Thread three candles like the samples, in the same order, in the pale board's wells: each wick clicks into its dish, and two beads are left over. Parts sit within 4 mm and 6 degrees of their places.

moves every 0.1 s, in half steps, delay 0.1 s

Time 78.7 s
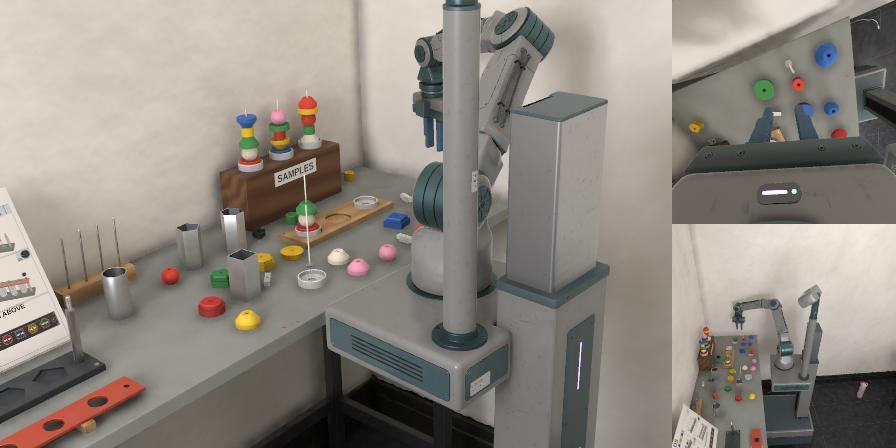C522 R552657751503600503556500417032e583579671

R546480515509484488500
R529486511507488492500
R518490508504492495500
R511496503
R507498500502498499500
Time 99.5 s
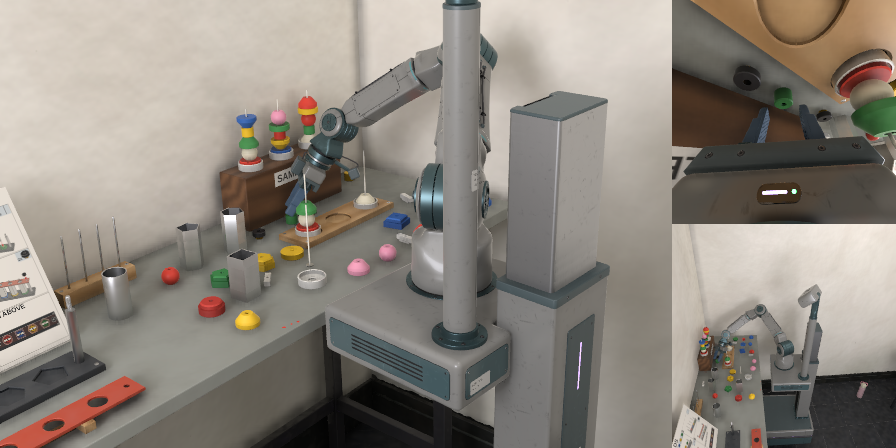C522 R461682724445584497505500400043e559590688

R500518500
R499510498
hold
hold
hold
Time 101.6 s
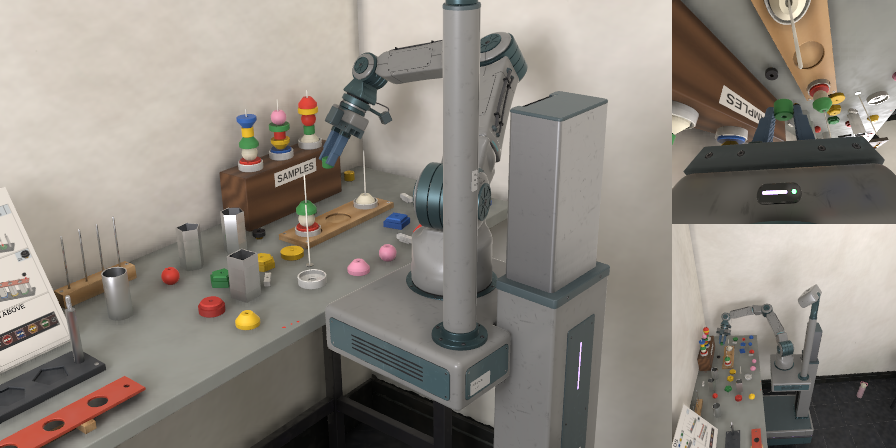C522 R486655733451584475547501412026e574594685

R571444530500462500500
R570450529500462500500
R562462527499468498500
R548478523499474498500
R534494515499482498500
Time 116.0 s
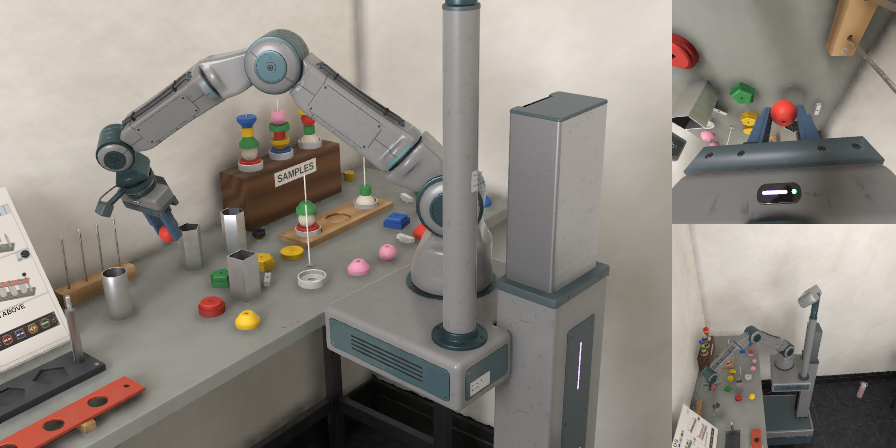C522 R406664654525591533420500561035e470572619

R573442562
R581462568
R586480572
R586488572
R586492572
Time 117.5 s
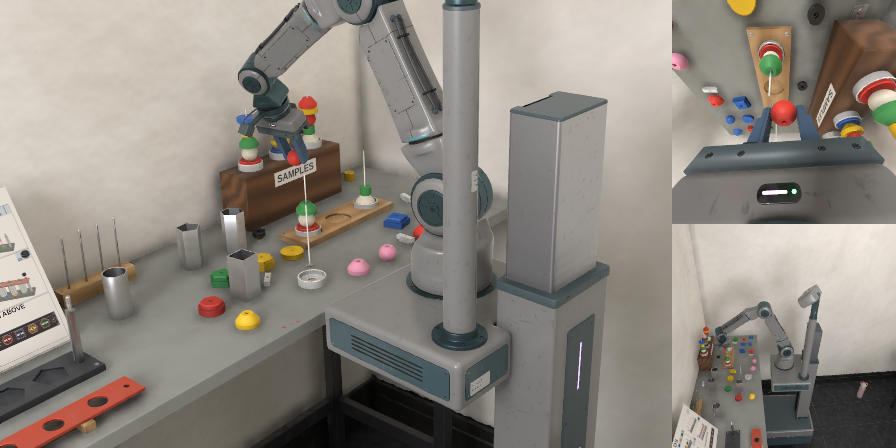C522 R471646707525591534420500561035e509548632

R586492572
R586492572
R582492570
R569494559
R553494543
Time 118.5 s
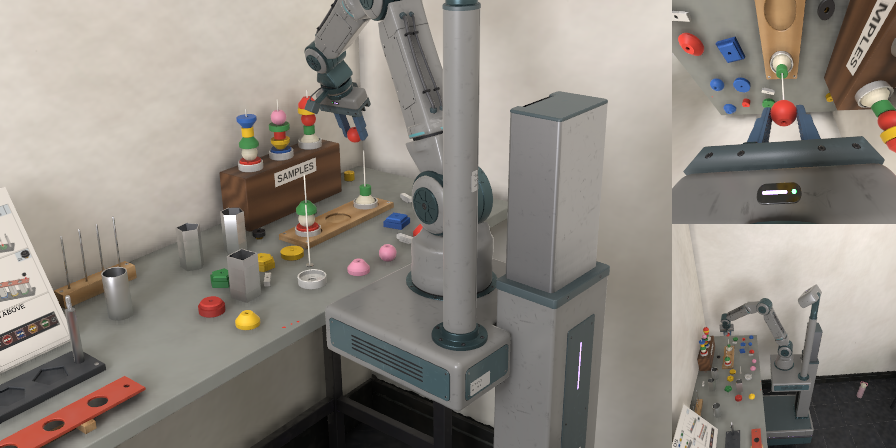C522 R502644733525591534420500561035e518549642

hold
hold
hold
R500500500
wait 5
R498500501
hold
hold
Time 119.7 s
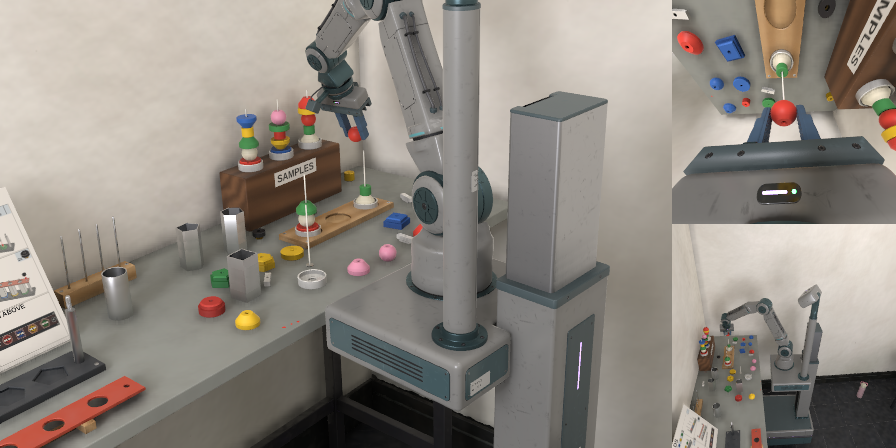C522 R503644734525591534420500561035e519549642

hold
R506502506
R513506514e493506508
R517510520
R515512521
R513514518
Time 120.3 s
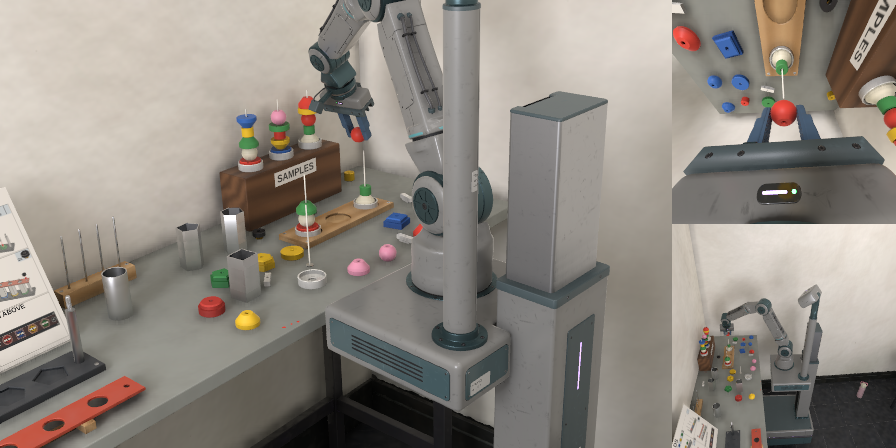C522 R504645736525591534420500561035e518550643

R510514513
R506516506
R504520502
R502522499
R500524500
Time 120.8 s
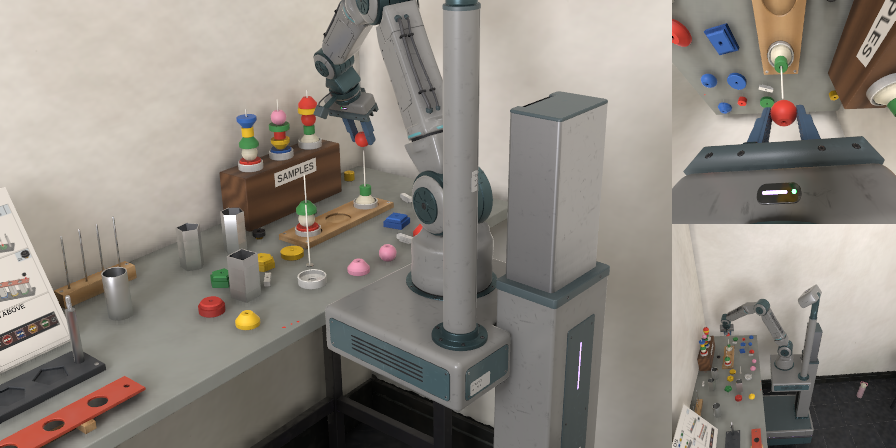C522 R507649739525591534420500561035e517552646

R500536500
R500552500
R500570500
R499578498
R499568498
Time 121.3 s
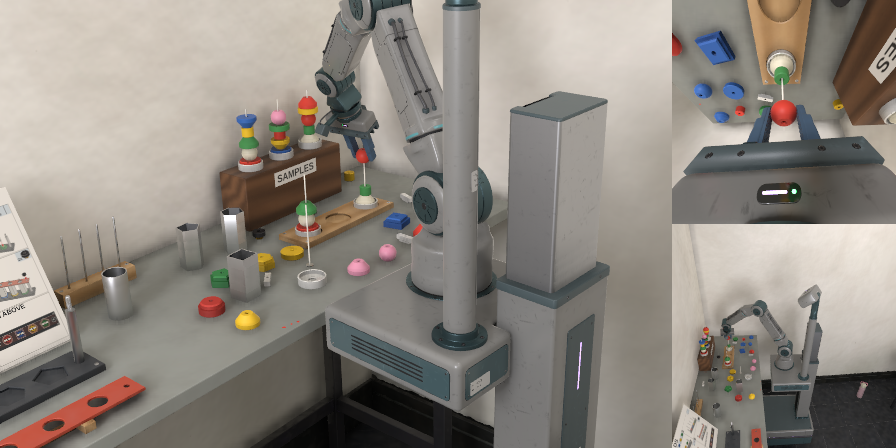C522 R507660739526591534421500561035e514555651

R499548498
R500526500
R500512500500500500515
hold
hold
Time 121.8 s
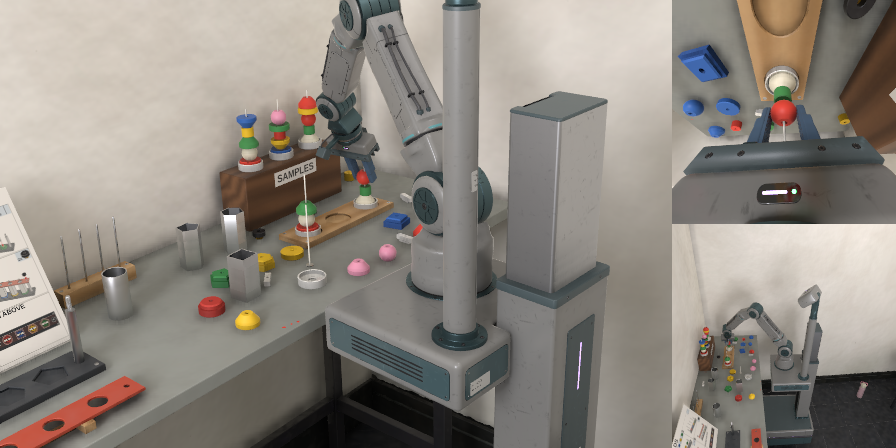C522 R507672739526591534420500561043e510560655

hold
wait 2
R498480497
R496462493
R495456484500502500500
R498464473500504500500
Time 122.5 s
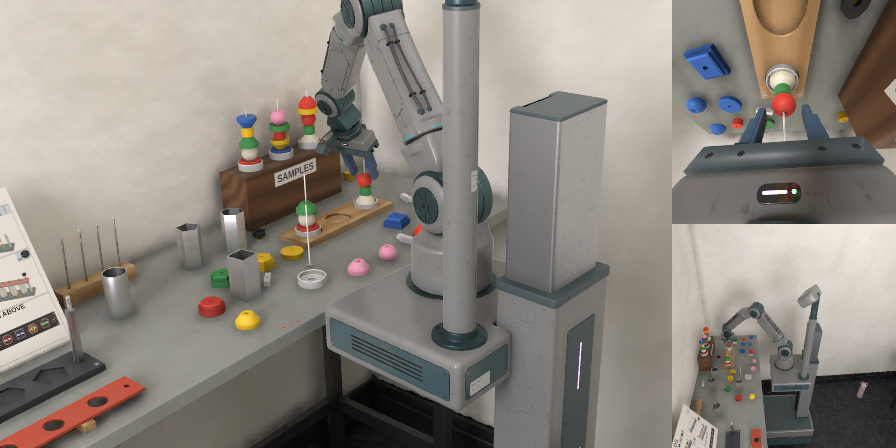C522 R506669738526591534421500561050e511558653

R499478447500508500500
R503488417497514499500
R501496395497518499500
R500500389500520500500
R493502388500520500500
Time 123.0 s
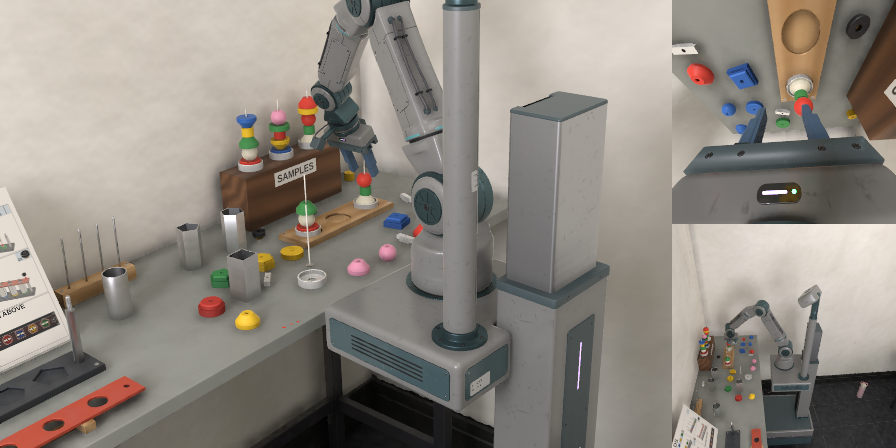C522 R506663722529591531426500568050e513551642

R481502388500522500500
R463504397499522498500
R445504405499524498516
R426504420498524501500
R412504433498522501500
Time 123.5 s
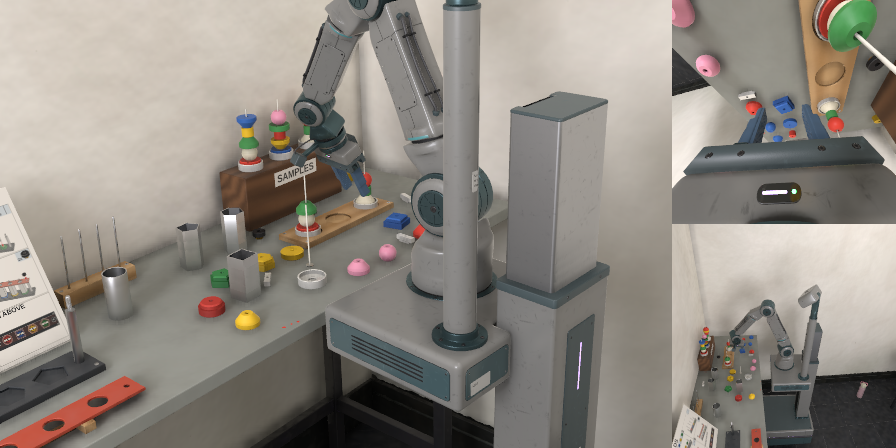C522 R499663694534590525441500581064e513546629

R402506446497520499500e444520491
R398514455499520498500e433526497
R403530461500518500500
R415546466500516500500
R442554476498510501500
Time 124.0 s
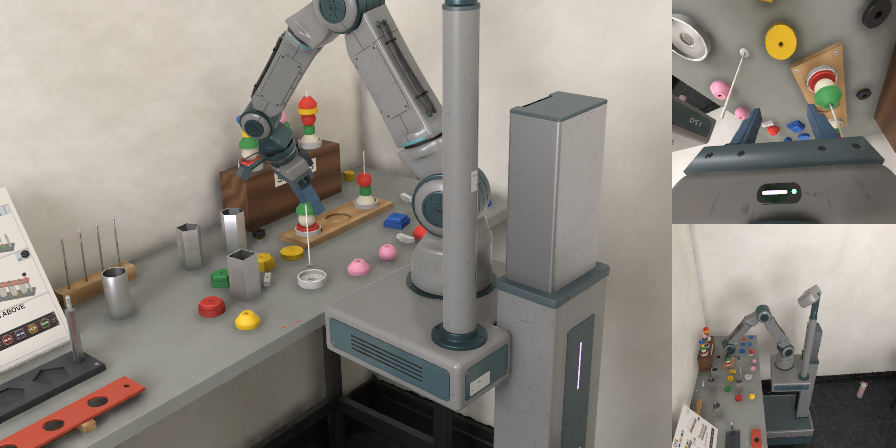C522 R474666680539590518457500590066e499552627

R467552487500506500500
R488540495
R495528499
R497516499499500503500
R500508500
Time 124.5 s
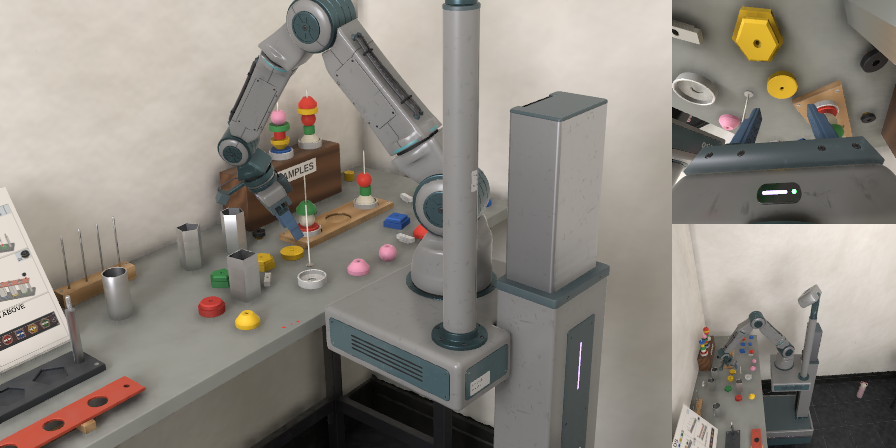C522 R466678677540590516462501592066e488559630

hold
hold
hold
R500522500
R500542500
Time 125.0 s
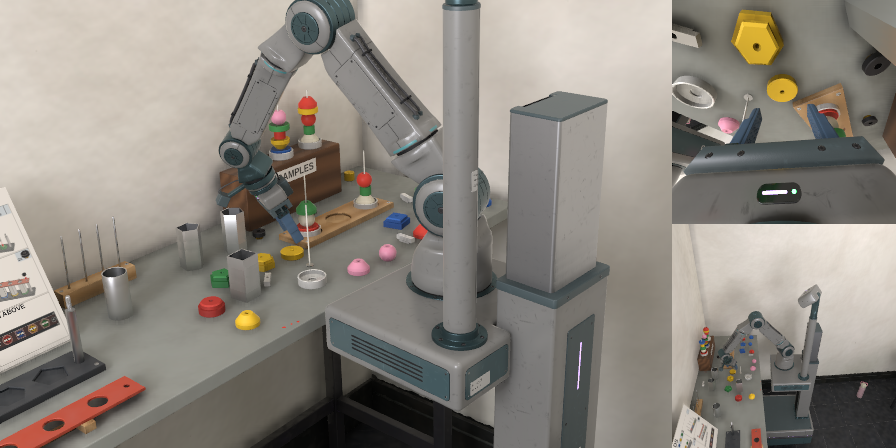C522 R465679677539591516462500592066e488559630

R502550499
R500540500
R500524500
R500512500
hold
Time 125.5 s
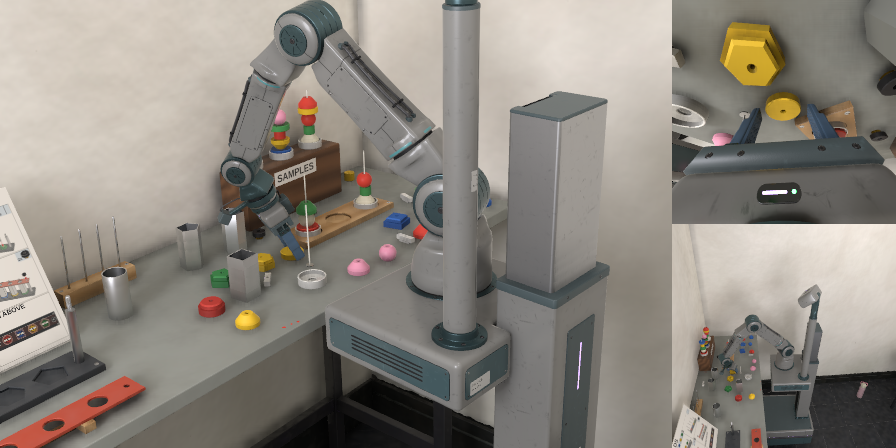C522 R466689677539591516462501592066e482565633

hold
R500500500502500499460
R500500500502500499460
R500500500500500500460
R500500500498500501490
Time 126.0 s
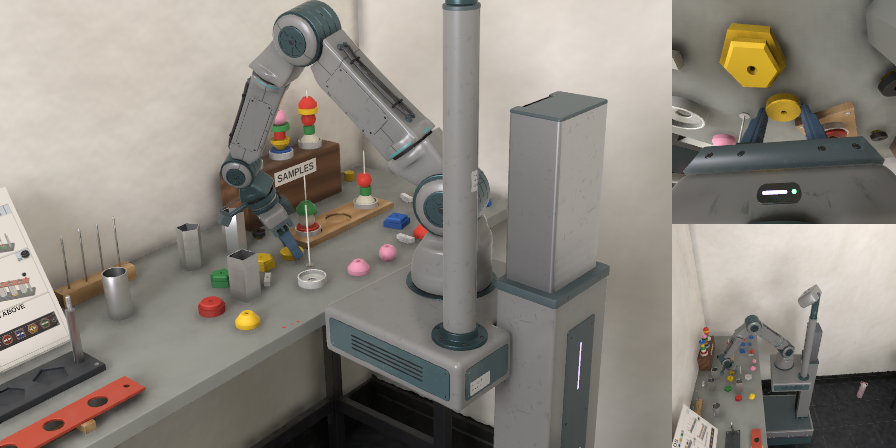C522 R466690677539590516462500592047e481565632

R500496500500500500490
R500480500500500500490
R503458501
R509430504
R518412508
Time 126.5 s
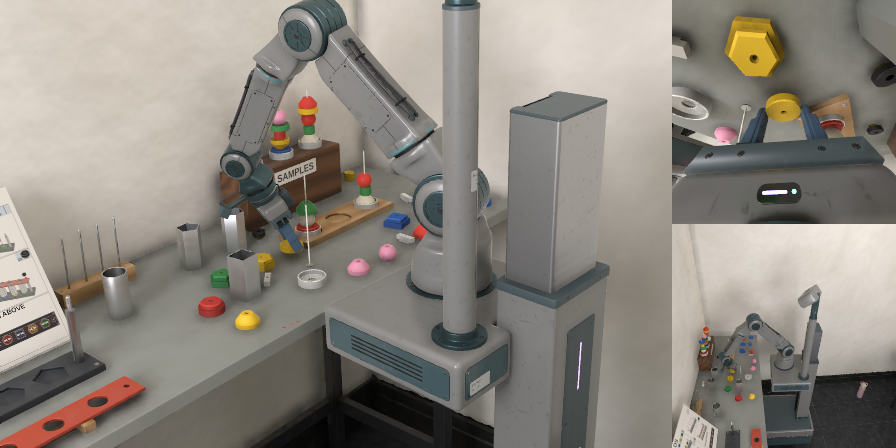C522 R466684677539591516462500592047e484562632

R536410514
R554420524
R566438542
R572454560
R565464576
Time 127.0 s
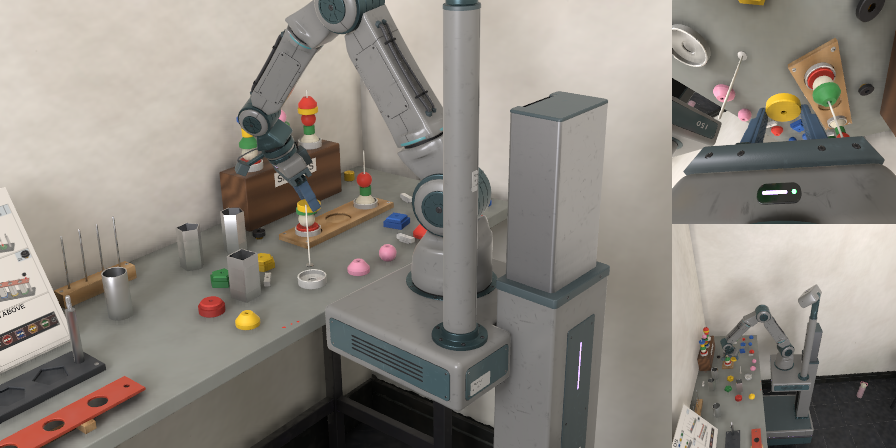C522 R476665682539591516462500592047e500551628

R553464587
R543464593
R536464597
R532464599
R530462598
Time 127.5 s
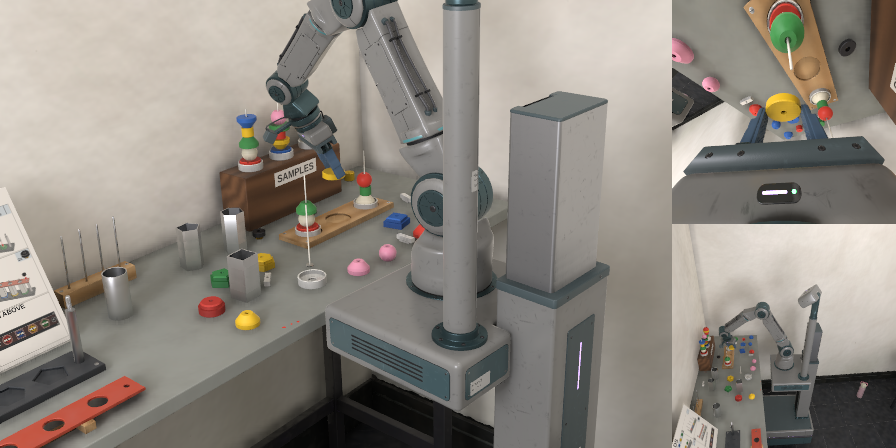C522 R491654707539591515462501592047e507550635

R527464598
R525466594e493522539
R520472578
R515478558502500499500
R510484538
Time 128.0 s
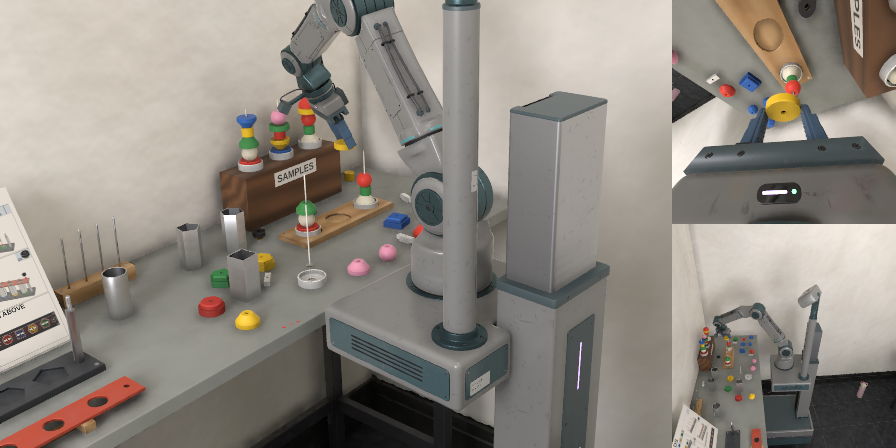C522 R497646728539591515462501592047e506556646

R508492525
R502494515
R502496508
R502498503
hold
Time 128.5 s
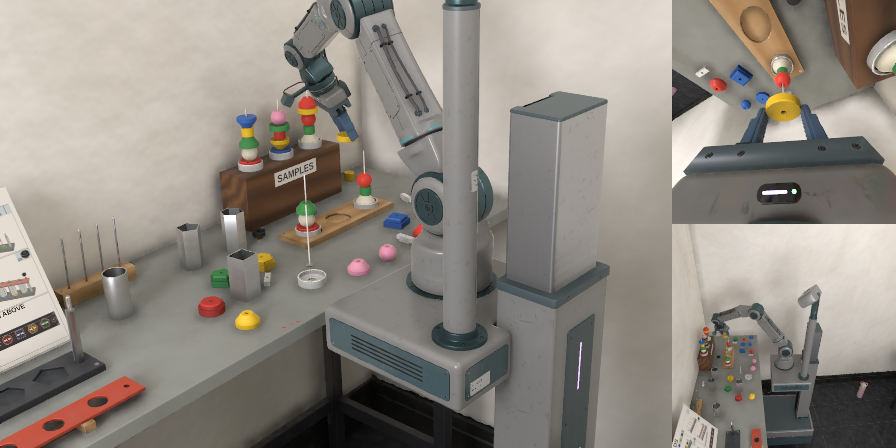C522 R498644735539591516462500592047e506557649

hold
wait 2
R512504505
R524506509
R533510513
R533510513
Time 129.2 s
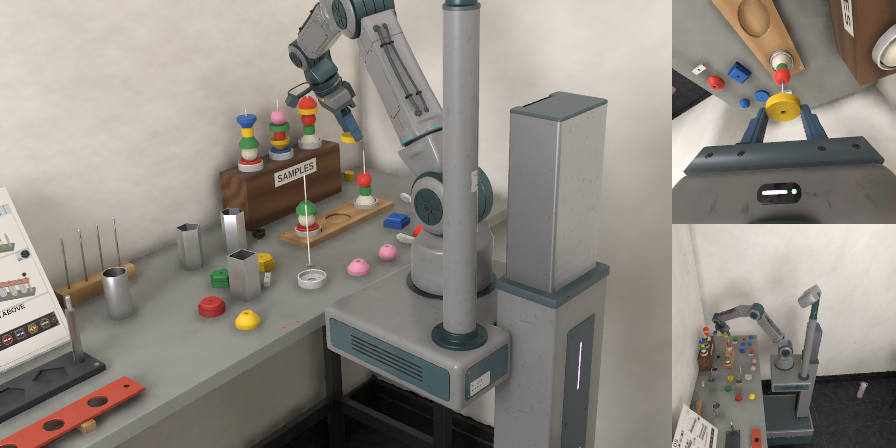C522 R502645736539591516462500592047e507558650

R529514511
R521516509
R511518503
R503520501
R500520500
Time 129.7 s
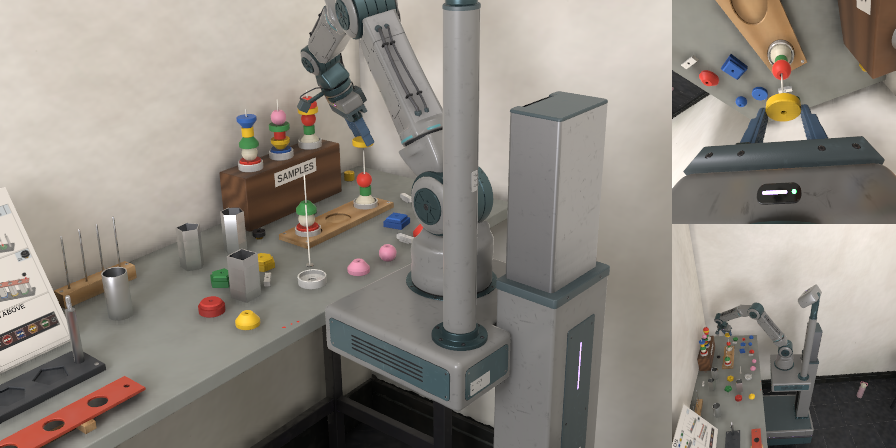C522 R507649738539591516462500592047e508558652

R500524500
R500538500
R500554500
R500558500
R500548500
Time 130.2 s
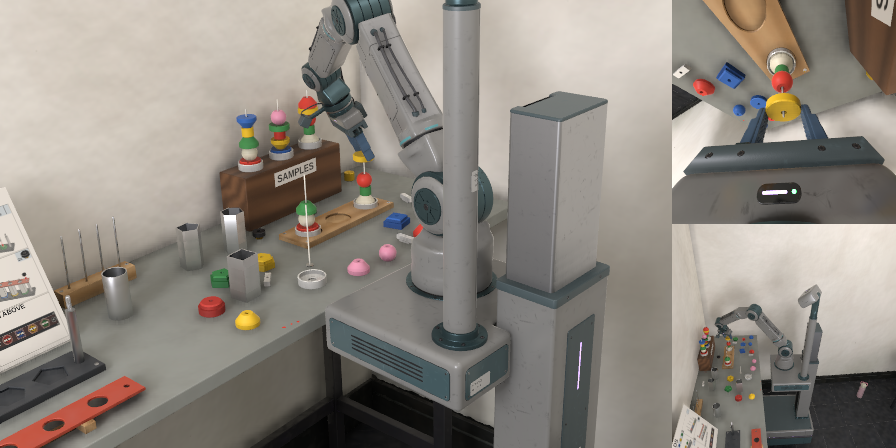C522 R507659738539590516462500593047e506561655

R500528500
R500512500500500500515
R500504500
hold
hold
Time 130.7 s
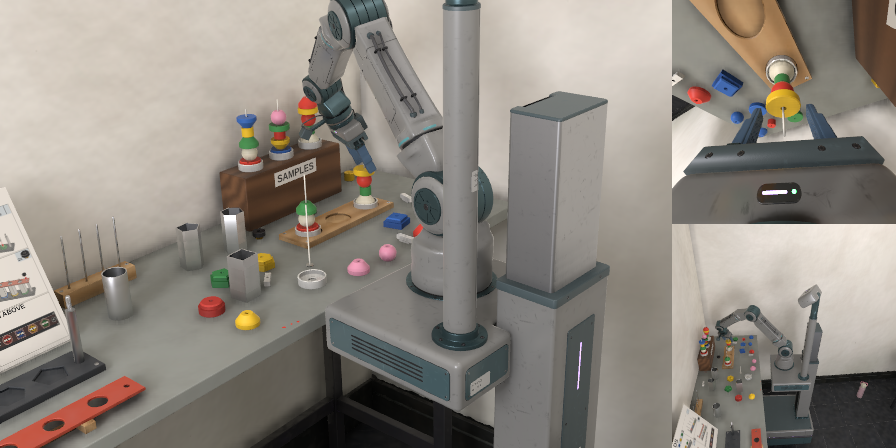C522 R507664739540590516462500593062e504564657

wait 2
R496482498
R495464496
R498456497
R509464495
R534484494501502502500
